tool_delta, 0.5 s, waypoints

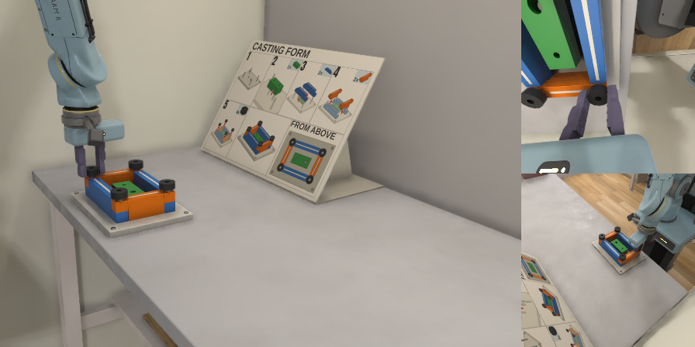R -322 323 964, 0 100 0, -72 0 -70, 26. Camera 390, 1 31 95, 100 -4 0

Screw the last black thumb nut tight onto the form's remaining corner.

R488491500501500629474
